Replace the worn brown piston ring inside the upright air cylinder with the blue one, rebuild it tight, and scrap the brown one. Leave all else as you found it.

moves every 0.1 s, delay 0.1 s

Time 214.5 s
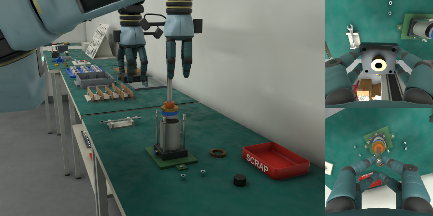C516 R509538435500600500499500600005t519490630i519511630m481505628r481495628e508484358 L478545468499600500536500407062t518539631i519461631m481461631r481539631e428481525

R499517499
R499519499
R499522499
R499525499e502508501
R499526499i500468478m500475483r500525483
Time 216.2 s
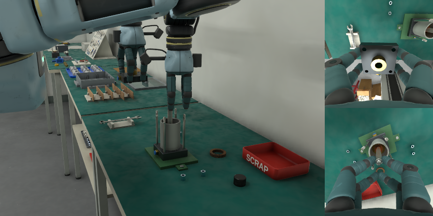C516 R509557435500600501499499600007t519489630i519511630m481506628r481494628e511492359 L478545468499600500536500407062t518539631i519461631m481461631r481539631e428481525

Rt500494500i500507500m500508501r500492501
Rt500492501i500507500m500510502r500491502
Rt500495501m500509502r500491502
Rm500506502
Rm500504501r500496501
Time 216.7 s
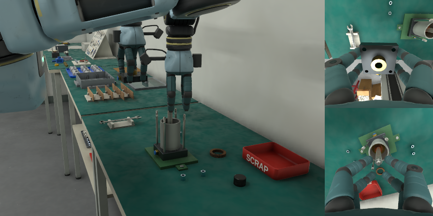C516 R509557435500600501499499600023t519480631i519519631m481516630r481485630e511492359 L478545468499600500536500407062t518539631i519461631m481461631r481539631e428481525

Rr500497501
hold
hold
R499493499m500501500
R500487498 L500499498
R505482491500496499500 L504499493
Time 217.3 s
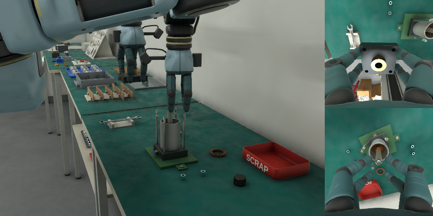C516 R509556435500600501499499600024t519480631i519520631m481520631r481480631e511491359 L478545468499600500536500407062t518539631i519461631m481461631r481539631e428481525

R511483483500492499500t500501500r500501500 L509498486
R521493469499485500500t500504499i500495499m500494499r500506499 L519498474
R530506459499480500500t500501500i500501500m500500501r500501500e499506464 L527498463
R533520454499478500500t500504499i500495499m500495499r500505499e498510461 L534498455
R531529456499479500500t500499501i500501501m500502501r500498501 L537498451
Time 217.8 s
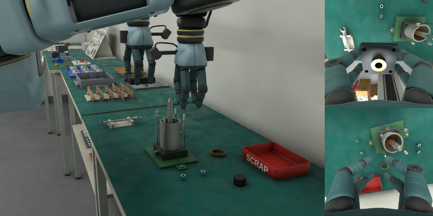C516 R516553425500600501481499598021t519482631i519519630m481518631r481483631e510491350 L485545460499600500536500407062t518539631i519461631m481461631r481539631e436479520

R523539465499485500500m500501500 L537498450
R516546475499491499500 L537498451
R510550484500496499500t500499500r500498500 L533501456
R507549489 L527504463
R504540492 L518506475i501531493m501529494r501470493
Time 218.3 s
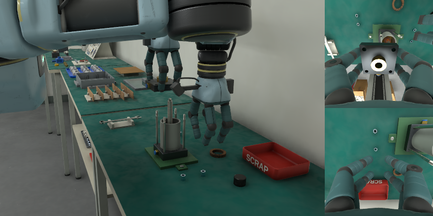C516 R525571413500600500465500594022t519481631i519519631m481519631r481481631e510499340 L500545440498600500536501407062t518539631i519461631m481461631r481539631e454479502

R502529495 L510506485i501531493m501529494r501470493
R500516497 L503505494i501531493m501529494r501470493
L500502499i501531493m501529494r501470493
Li501531493m501529494r501470493
Li501531493m501529494r501470493
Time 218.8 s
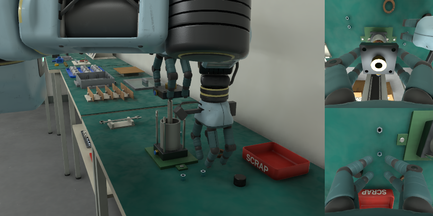C516 R526581411500600500465500594022t519481631i519519631m481519631r481481631e510504339 L504547435499600500536500407062t518539631i519461631m481461631r481539631e459481495

Li501531493m501529494r501470493
Li501531493m501529494r501470493
Li501531493m501529494r501470493
R499499501 Li501531493m501529494r501470493
R499499502 L498499501i501531493m501529494r501470493
Li501531493m501529494r501470493
Li501531493m501529494r501470493
Li501531493m501529494r501470493
R498500500 Li501531493m502529494r501470493
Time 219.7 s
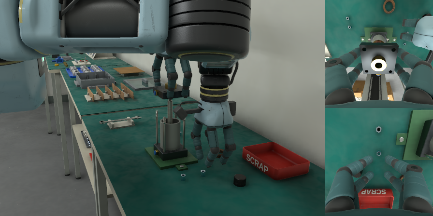C516 R526581411500600500465500594022t519481631i519519631m481519631r481481631e510504340 L504547435499600500536500407062t518539631i519461631m481461631r481539631e459481496

Li501531493m502529494r501470493
Li502531493m502529494r502470493
R499502500500499500500 Li502531493m502529494r502470493
R499505501500498500500 Li502531493m502529494r502470493
R498511501500497500500e501502504 L498500501i502531493m502529494r502470493
R498517501500497500500 L498501501i502530493m502529494r502470493
R498518500500497500500 L498503501i502530493m502529494r502470493
R498515500 L498505501500500501500i502531493m502529494r502470493
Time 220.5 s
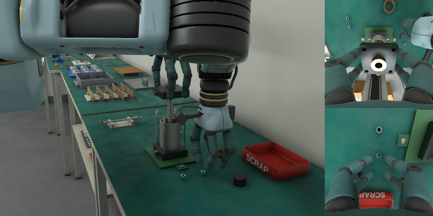C516 R526584412500600500462500593022t519481631i519519631m481519631r481481631e510505341 L504548435499600500536500407062t518539631i519461631m481461631r481539631e459481496

R499509500t500505500i500495500m500495500r500505500 L499509501i502531493m502529494r502470493
L499514500i502530493m502529494r502470493
Rt500505500i500495500r500505500 L499518500i502530493m502529494r502470493e503505498
Rt500505500i500495500m500495500r500505500 L498520500i502530493m502529494r502470493
Rt500501500i500498500m500499500r500502500 L499519501i502530493m502529494r502470493
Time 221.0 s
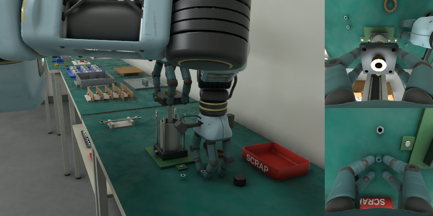C516 R526589411500600500461500592013t519486631i519515631m481515631r481485631e510507341 L504552435498600500536501407062t518539631i519461631m481461631r481539631e460483495

Rt500508497i500488496m500489496r500512496 L499517501i502530493m502529494r502470493
Rt500514493i500478489m500479489r500521489 L498514501i502530493m502529494r502470493
Rt500516493i500477488m500478489r500522489 L498513500i502530493m502529494r502470493
Rm500484492r500516492 L498512500i502530493m502529494r502470493
Rt500514494i500479489r500515492 L499511500i502530493m502529494r502470493
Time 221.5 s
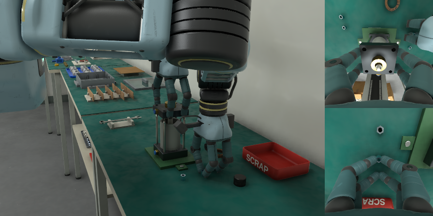C516 R526589411500600500461500592004t519490630i519510630m481506628r481495628e510507341 L504560435498600500536500407062t518539631i519461631m481461631r481539631e461485495

Rt500513494 L499510501i502530493m502529494r502470493
Rt500512495i500480490m500486493r500514493 L499508501i502530493m502529494r502470493
Ri500481491m500487493r500513493 Li502530493m502529494r502470493
Rt500511495i500482491m500488494r500512494 L499502500i502530493m502529494r502470493
Li502530493m502529494r502470493
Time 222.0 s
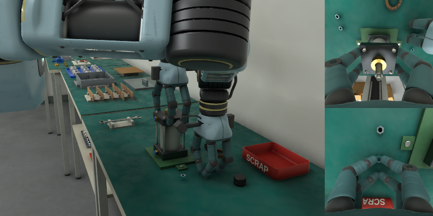C516 R526589411500600500461500592004t519490630i519510631m481506628r481495629e510507341 L504564435498600500536500407062t518539631i519461631m481461631r481539631e461487495

Rt500510495i500483492m500489494r500511494 Li502530493m502529494r502470493
Li502530493m502529494r502470493
Rt500510496i500484492m500489495 Li502530493m502529494r502470493
Rt500511496i500482491m500488494r500512494 Lt500487499i501523496m502522496r501477496
Rt500512495i500481490m500487493r500513493 Lt500496500i501508500m501508500r501492500
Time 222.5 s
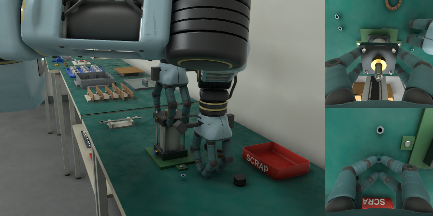C516 R526588411500600500461500592005t519490630i519510631m481506629r481494629e510507341 L504564435499600500536500407062t518539631i519461631m481461631r481539631e462487495

Ri500481491 Lt500501500i500499500m500499500r500501500
Rt500511495i500482491m500488494r500512494 Lt500503500i500497500m500497500r500503500
Ri500483492m500489494r500511494 Lt500505500i500495500m500495500r500505500
Lt500512500i500488500m500488500r500512500
Rt500510496m500489495 Lt500510500i500490500m500491500r500510500
Ri500484492 Lt500506500i500494500r500507500
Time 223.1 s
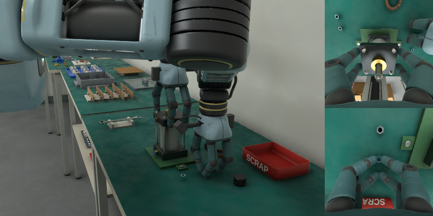C516 R526589412500600500461500592004t519490630i519510631m481506629r481494629e510507341 L504564435498600500536500407075t518546631i519455631m481455631r481545631e462487495

Lt500501500r500502500
hold
Rm500490495r500510495
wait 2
R498494500t500509496i500485493r500509495 L498493501
R498486500 L498484501
R499472500 L498470502
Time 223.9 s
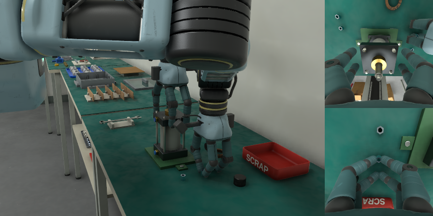C516 R526588411500600500461500592005t519490630i519510631m481506629r481494629e510507341 L504563435498600500536500407087t518552631i519449631m481449631r481551631e461487495

R499458500500501500500r500510495 L497460504
R500444499499503500500e497476493 L493459515
R501435497499507500500e496474493 L489467527
R505433491499513500500e494473490 L486484543
R510437485500519500500e492477485 L486502553500500499500t500493500i500506500m500505500r500494500
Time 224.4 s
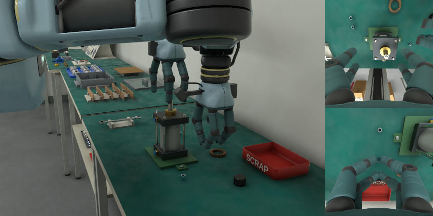C516 R527568411500600500465500594005t519490630i519510631m481506629r481494629e509499338 L502549441499600500536500407086t518552631i519449631m481449631r481551631e457481499

R512451482500521501500e492483485 L491521554t500487500i500512500m500511500r500488500
R512466483500519501500 L497536548t500488500m500511500
R508481488499513501500 L500548537t500488500i500511500m500511500r500489500
L502554527501500499500t500488500i500512500m500511500r500488500e499523511
L500556519t500488500i500512500m500512500r500488500e503521505
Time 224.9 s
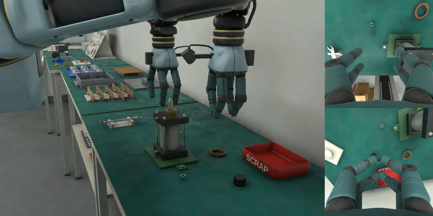C516 R531551405500600500489500599005t519490630i519510631m481506629r481494629e506493332 L500561461499600499536500407059t518536631i519462631m481461631r481538631e448486513

L499553514t500488500i500512500m500512500r500488500
Rt500510496i500484492 L499543510t500489500i500512500m500512500r500488500
L499531506t500495500i500507500m500512500r500489500
L499517503t500496500i500506500m500506500r500494500
Lt500499500i500502500r500498500
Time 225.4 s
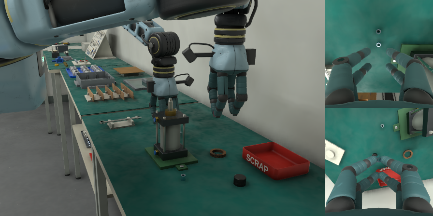C516 R531551404500600500490500600005t519490630i519510631m481506629r481494629e506492332 L500580466500600500535500407028t518521631i519477631m481478632r481522631e449494515

L499502501t500494499i500509498m500507498r500493498
Lt500499500i500501500m500502500r500498500
Li500501500m500501500
hold
R497500504 L499501500500501500500r500501500
R495501510500499499500 L499505500500504500500
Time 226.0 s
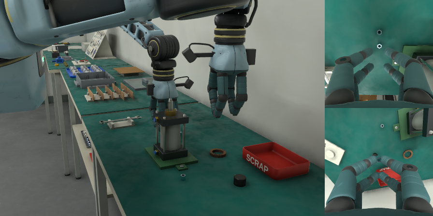C516 R531551404499600500490500600005t519490630i519510631m481506629r481494629e506492332 L500581466501600500535500407021t518519631i519481631m481481631r481518631e450495515

R490503523500498499500 L499511500500508501500
R484506537501496500500 L499517501500510501500
R478508549501494500500e510498540 L499518501499509500500
R474509555501492500500 L499515501
R473508553500488499500 L499509501t500495500i500505500m500505500r500495500
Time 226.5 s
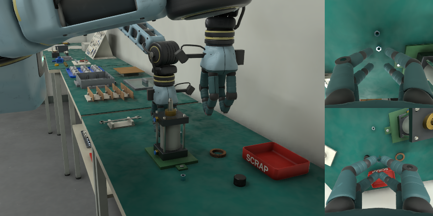C516 R527553415500600500486500599005t519490630i519510631m481506629r481494629e509492341 L500586466499600500526500404022t518519631i519481631m481481631r481519631e451498514

R474507545501482500500
R478506533501479500500 L499501500t500495500i500505500m500505500r500495500
R484504520501480500500 Lt500495500i500505500m500505500r500495500
R490502510501485500500 L499500499t500499500i500501500m500501500r500499500
Lt500493497i500511496m500511496r500489496
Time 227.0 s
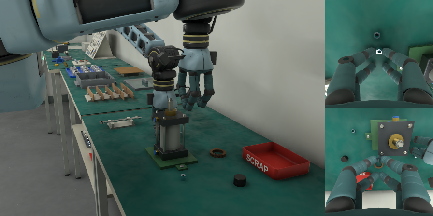C516 R518556432500600500463500593005t519490630i519510631m481506629r481494629e511493356 L500588467500600499524499403010t518513631i519486631m481486631r481513631e451499514

Lt500486493i500522489m500522489r500478489
R499500500 Lt500481490i500528484m500527484r500473484
Lt500483492i500526486m500521488r500479488
Li500525486m500520488r500481488
Lt500485493r500481489
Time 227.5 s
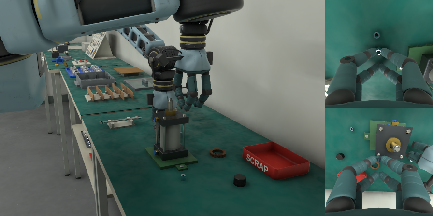C516 R517556434500600501457499590005t519490630i519510631m481506629r481494629e511493357 L500589466500600499524499403004t518510630i519490630m481495628r481505628e451499514

Lm500519489
hold
R499500498 L499499499
Li500524487r500482490
Lm500518490
hold
Lt500486494
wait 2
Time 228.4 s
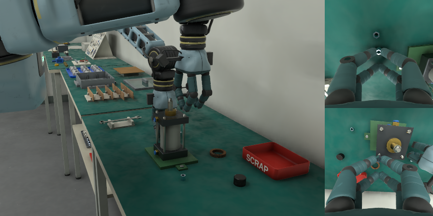C516 R517557433500600501457499590005t519490630i519510630m481506629r481494629e511494357 L500588466500600499524499403004t518510630i519490630m481494628r481505628e451499514

R499500500 L500495499i500522488m500517490r500483490
R499502500499499499500 L500489499t500486494m500517491r500484491
R499504500 L499477499501499500500t500487494i500521489m500516491r500485491
R499506500 L499465499500497500500
R499506500 L499452499500495500500i500520490m500515492r500485492
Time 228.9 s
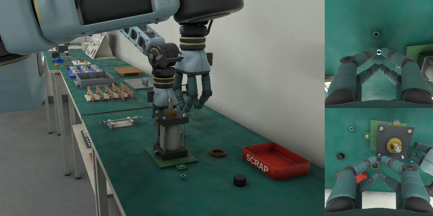C516 R517557433501600500456500590005t519490630i519510631m481506629r481494629e511494358 L501585466500600499525499403004t518510630i519490630m481494628r481505628e450497514

R499505499500503500500 L499444499500495500500r500486492
R500503496500520500500e500498499 L495442501500500501500e487474504
R500501493500540500500e499495496 L489446504500508501500
R500500490500554500500e499494493 L480456509500522501500
R499499489500560500500e499495492 L473465513500535500500
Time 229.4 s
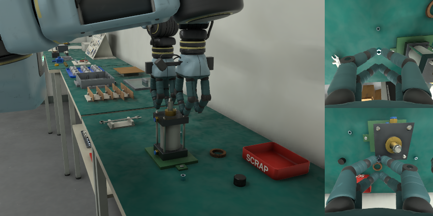C516 R517559433501600499474501596005t519490630i519511631m481506629r481494629e511494357 L499564467500600499526499404004t518510630i519490630m481494628r481505628e445488517

R497499489500562500500e499495492 L469474517501543500500
R496499490500563500500e499496492 L469479517501545500500
R494499491500563500500e499496493 L474485514501538501500
R493499492500563500500e498493494 L481489510500528501500
R492499493500563500500 L489494505500516501500
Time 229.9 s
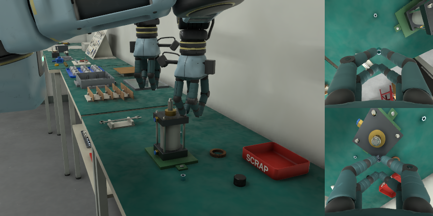C516 R516559429500600499558500582005t519490630i519511631m481506629r481494629e511491354 L488552473501600500473500404004t518510630i519490630m481494628r481505628e433485524

R491499494500559500500t500507498i500488495m500493497r500507497 L494497502500508501500t500488495i500519490m500514492r500486493
R493499496500542500500t500502499i500496499m500498499r500502499
Rt500499500i500501500m500501500r500499500
Rt500497500i500503500m500503500r500497500
Rt500495500i500505500m500505500r500495500 Lm500514493
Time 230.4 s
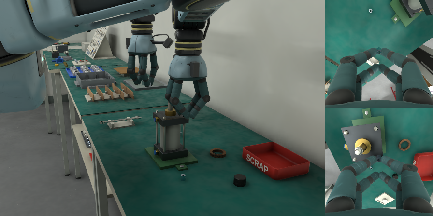C516 R513559427500600499597500524007t519489631i519512631m481507629r481493629e510489352 L486551474500600500459500409004t518510630i519490630m481494628r481505629e430485526

Rt500494500i500506500m500508501r500493501 Lr500487493
Rt500496500i500504500m500508502r500493502 Li500519491
Rr500494502 Lt500489495
Rm500504501
R501501500504490501500r500497500 L500500494500497500500
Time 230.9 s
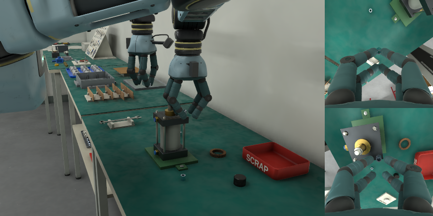C516 R513559427500600499598501522019t519482631i519517631m481515630r481485631e510489352 L485551474499600500459500409004t518510630i519490630m481494629r481505629e430485526

R504502500512474504500r500498500 L500501485500493500500
R507503500518459508500e501520473 L501503470500485500500
R509504500521451512500e501525475 L503505452500477500500
R510504502520448516500 L504507437500469500500
R511505504518448519500 L504509429500465500500
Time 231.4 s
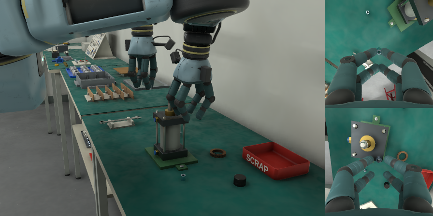C516 R515560428489599513582501557019t519482631i519518631m481517631r481482631e510495345 L486552467500600500473500404004t518510630i519490630m481494629r481505629e436484522

R514504502514456517500 L506509431500462499500
R518503497509472511500 L508508440500460499500e538491454
R522501492 L509506455500462499500e528494462
R524500488 L509504471499469499500e517495474
R521499489 L506503485499479499500i500518491m500513493r500488493
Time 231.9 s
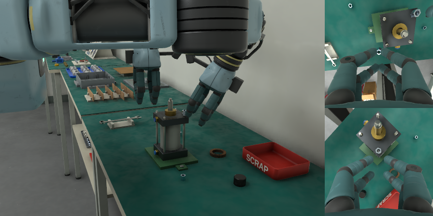C516 R521561427461590517541500591019t519482631i519518631m481517631r481482631e512504348 L489556441499600501526501403004t518510630i519490630m481494629r481505629e453480504

R513499494 L504501494499488499500
hold
hold
hold
hold
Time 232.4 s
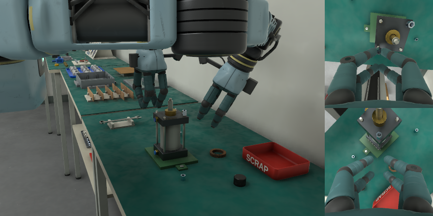C516 R527561425461590517541500591019t519482631i519518631m481517631r481482631e512504348 L491556437500600500544500410004t518510630i519490630m481494629r481505628e455479500

hold
hold
R499500501
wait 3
L498501500
L498503501500501500500
L498505501
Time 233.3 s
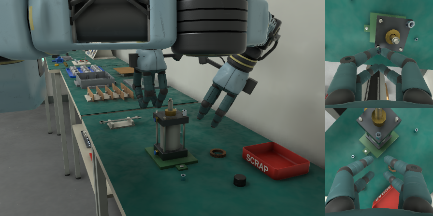C516 R527561425461590517541500591019t519482631i519518631m481517631r481482631e512504349 L491556437500600500544500410004t518510630i519490630m481494629r481505628e455479500

L499507501
L499507501
L499506501500503500500
L498503504500520500500
L497501506500539500500
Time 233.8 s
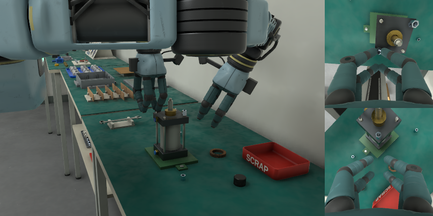C516 R527561425461590517541500591019t519482631i519518631m481517631r481482631e512504349 L491559437500600500541500409004t518510630i519490630m481494629r481505628e456480500

L497500509500554500500
L499500510500561500500
L501500510500562500500i500519490m500514493r500487493e497510510
L502500509500563500500e498509508
L504500509500563500500e498509507
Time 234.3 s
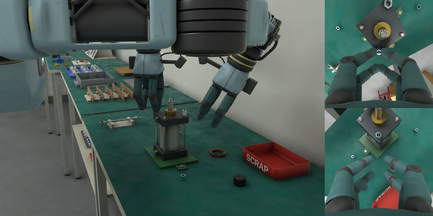C516 R527561425461590517541500591019t519482631i519518631m481517631r481482631e512504348 L491559441500600500465500406004t518510630i519490630m481494629r481505628e455484505

L505500508500563500500e500511505
L507500506500563500500e500510505
L507500505500559500500t500491496i500515493m500511495r500490495e502510502
L505500503500542500500t500497499i500505498m500504498r500496498e502506500
Lt500501500i500499500m500499500r500501500
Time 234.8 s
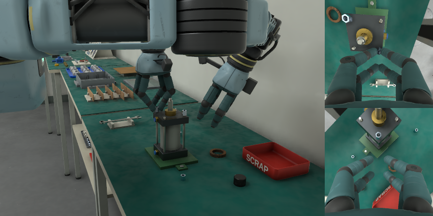C516 R527561425461590517541500591019t519482631i519518631m481517631r481482631e512504348 L494559444500600500406500467005t518510630i519490630m481494629r481505628e454488507

Lt500503500i500497500m500497500r500503500
Lt500505500i500495500m500495500r500505500
Lt500506500i500494500m500492501r500507501
Lm500492502r500508502
Lr500507502
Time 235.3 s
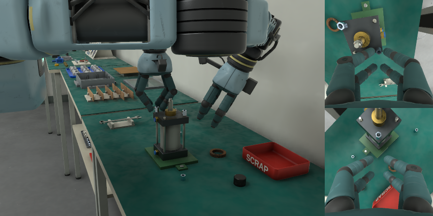C516 R527561425461590517541500591019t519482631i519518631m481517631r481482631e512504348 L495560444500600500402500479017t518517630i519484631m481488630r481512629e455489507

Lm500496501
R497499500 L497500499495487497500t500500501
R493498502500500499500 L493501499486466493500m500498500
R489498505500495499500 L490502498478446487500
R484498510500486499500 L487504496474436482500r500501500
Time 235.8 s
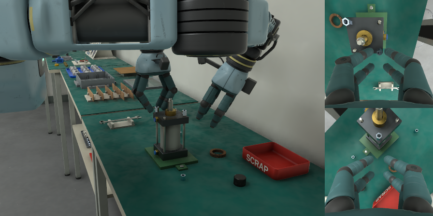C516 R526561425461591517541500591019t519482631i519518631m481517631r481482631e512504348 L494560443506600493409502458020t518518631i519482631m481483631r481517631e453489510

R480499514500476500500 L487503493479432481500
R478499516500469500500e501500532 L489502489487431486500
R480500516500462500500e500498542 L493500486494431493500
R484500515500453500500e497498549 L498499484498430497500
R489500514500446500500t500505500i500495500m500496500r500505500e494500554 L501499485500430499500t500494499i500504500m500504500r500496500
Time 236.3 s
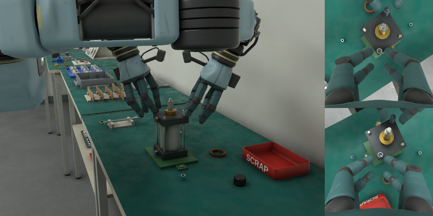C516 R519561431458591501502500600019t519482631i519518631m481517631r481482631e512504358 L491561440536593494484500401020t518518631i519482631m481482631r481518631e448489515

R491499513500442500500e491500554 L503499486500430499500
R493499510500451500500t500505500m500496500e490498540 L502499489500443499500m500504500r500496500
Rt500504500i500495500m500496500r500505500 L500499493500465499500t500496500i500504500m500504500r500496500
R498499499500500500500t500503499i500496499m500496499r500504499 L498499499500498499500i500504500m500504500r500496500
R502499493500533499500t500511495i500483492m500483492r500517492 L496499506500531500500t500501500
